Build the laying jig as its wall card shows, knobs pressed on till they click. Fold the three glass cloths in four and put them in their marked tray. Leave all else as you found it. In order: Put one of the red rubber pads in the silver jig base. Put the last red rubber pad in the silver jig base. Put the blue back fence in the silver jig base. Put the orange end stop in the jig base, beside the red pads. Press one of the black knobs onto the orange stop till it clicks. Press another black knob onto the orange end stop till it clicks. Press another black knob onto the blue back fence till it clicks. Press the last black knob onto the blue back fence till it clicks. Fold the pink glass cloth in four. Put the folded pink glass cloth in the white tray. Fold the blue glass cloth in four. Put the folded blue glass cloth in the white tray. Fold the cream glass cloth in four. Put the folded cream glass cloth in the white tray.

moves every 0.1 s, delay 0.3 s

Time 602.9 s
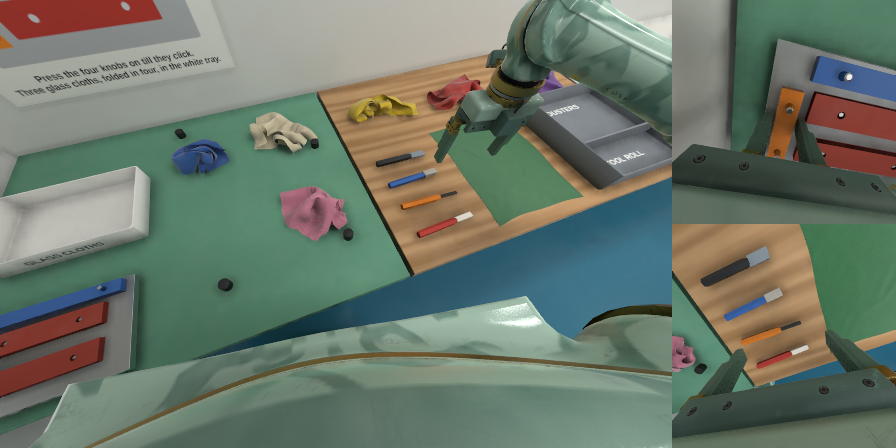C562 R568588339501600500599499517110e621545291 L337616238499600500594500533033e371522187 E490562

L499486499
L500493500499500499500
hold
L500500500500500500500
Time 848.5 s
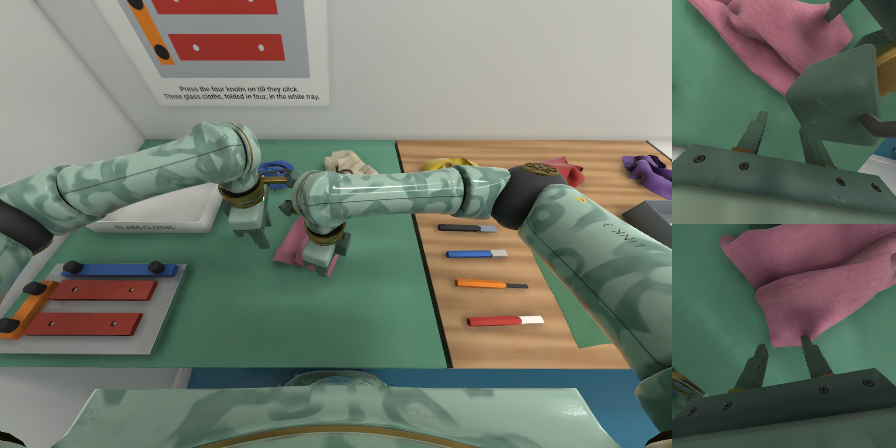C555 R495618307501600500534500594047e567560305 L461605317500600500509500400046e394558291 E500555

hold
hold
hold
hold
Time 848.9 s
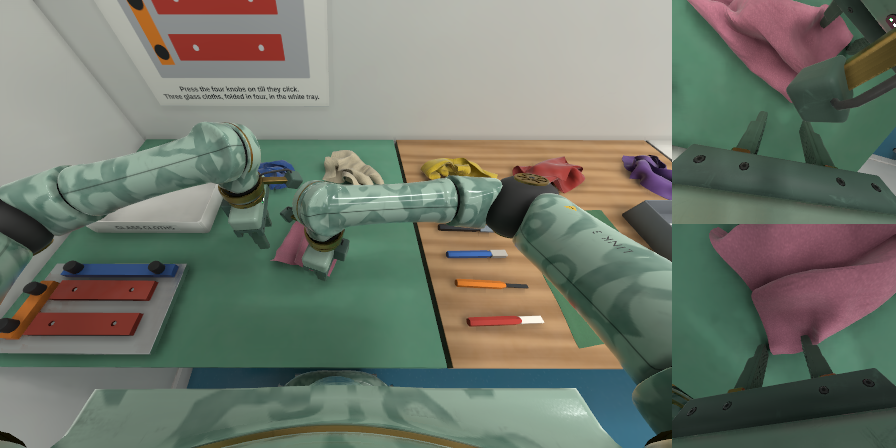C555 R495622307501600501534499594047e566564304 L461605317500600500509500400046e394558291 E500555

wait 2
R500501499
R500502499
R500502499
R500502500
R500503500
R500503500
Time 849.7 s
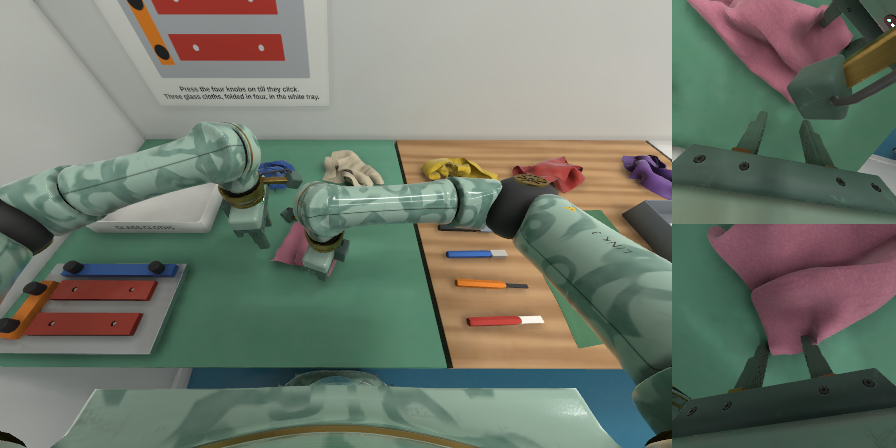C555 R495622306501600501534499594047e567564304 L461605317500600500509500400046e394558291 E500555

hold
hold
hold
hold
R500502500500500500500
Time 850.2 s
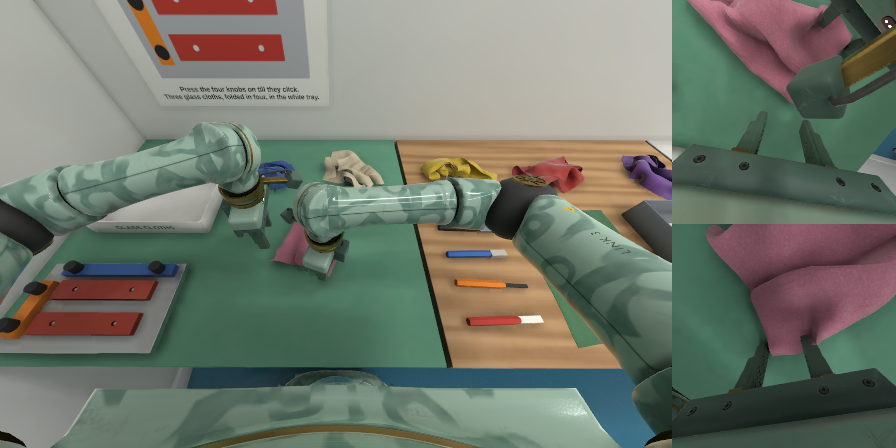C555 R495623307501600501534499594046e566565304 L461605317500600500509500400046e394558292 E500555

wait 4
R500502501500500500497
R501502502
R501502503500500501497
R502502504
R502502503500500500497
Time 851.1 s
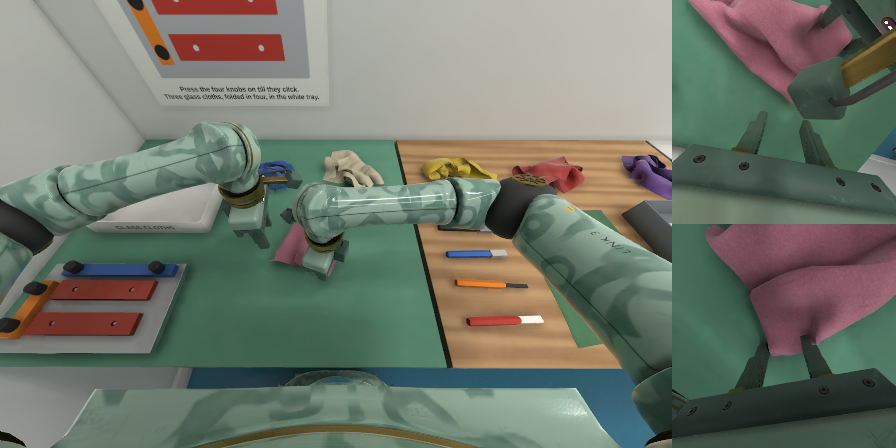C555 R495623307501600502534498594043e566564304 L461605317500600500509500400046e394558292 E500555

hold
R501502501500500500497
hold
R500502500500500500497
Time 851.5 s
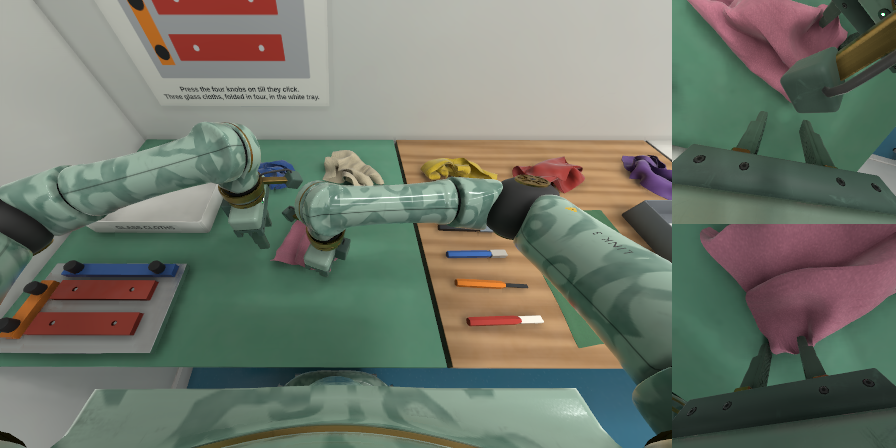C555 R495623308501600502535498594037e567565304 L461605317500600500509500400046e394558292 E500555

R500502501
R501502501499500500497
R501502503
R502502503500500500497
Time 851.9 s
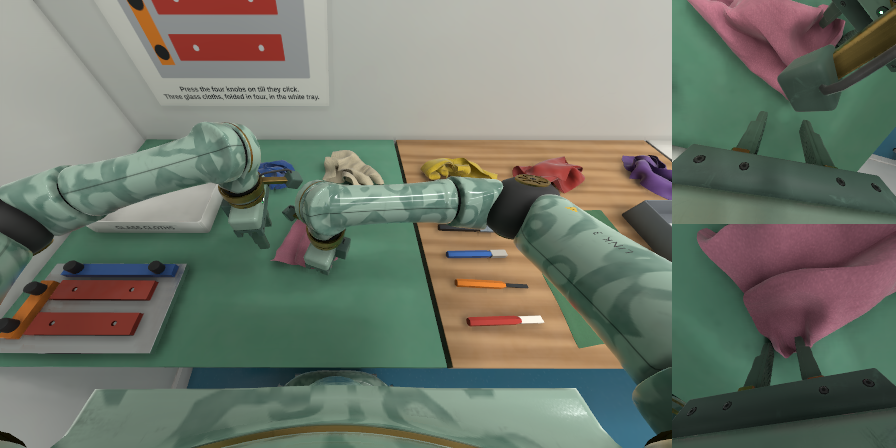C555 R496623308501600502535497594031e567564304 L461605317500600500509500400046e394558292 E500555

R502503504
R501503502500500500497
hold
R501503501500500500497
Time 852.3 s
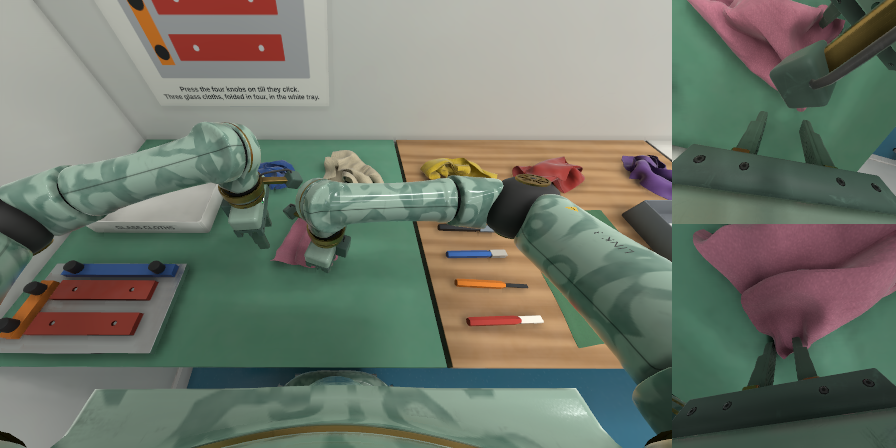C555 R496623309501600502535498594024e567564304 L461605318500600501509501400046e394558292 E500555

hold
hold
hold
R500502500499500500497
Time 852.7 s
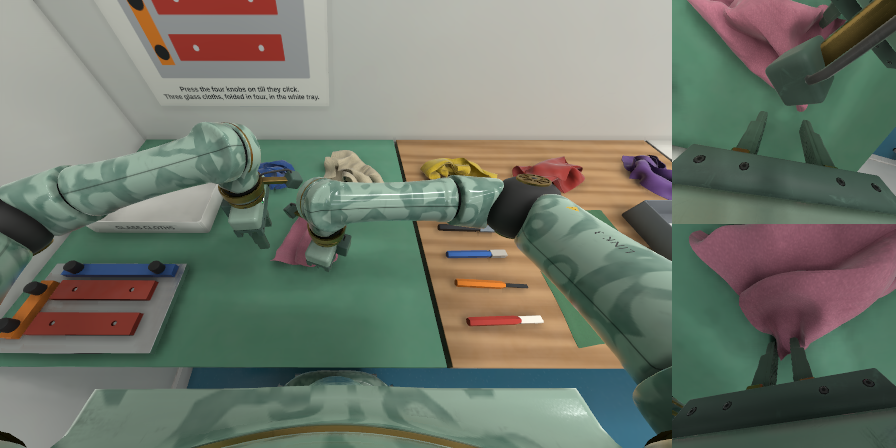C555 R496623310501600502535498594018e567564304 L461605317500600500509500400046e394558292 E500555

R501502501
R501503501500500501497
R501502502
R501502502500500500497
R501503503
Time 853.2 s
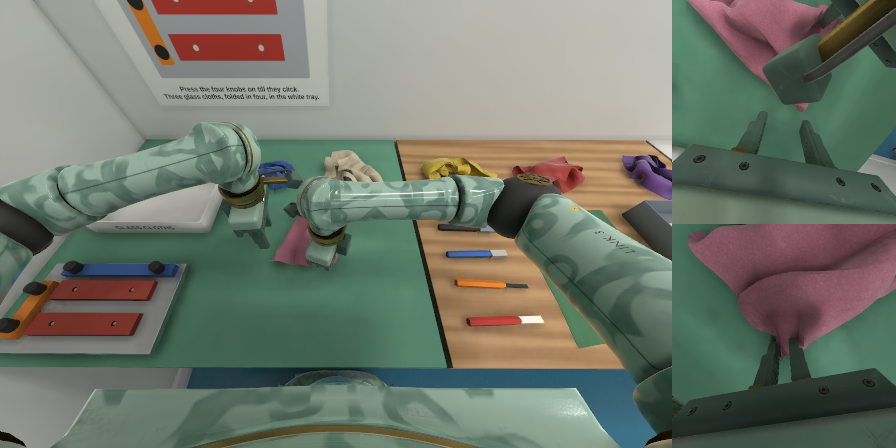C555 R496623310501600502535498594015e567564304 L461605317500600500509500400046e394558291 E500555

R501503502500500500497
R501502502
hold
hold
